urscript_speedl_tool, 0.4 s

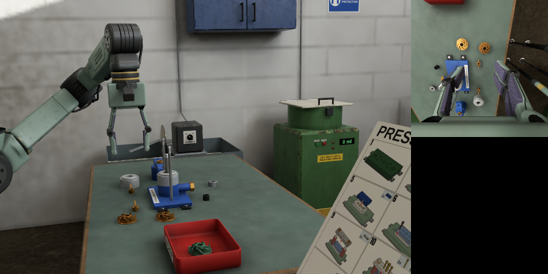R -184 191 963, 1 100 1, -97 1 -24, 62. Base. Camera 370, -1 18 98, 100 3 0

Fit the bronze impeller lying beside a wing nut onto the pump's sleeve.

speedl(in_tool([0.044, 0.039, 0.216, 0.00, 0.00, 0.00]), a=5)
rq_move(123)
set_base([0.000, 0.000, 0.000])
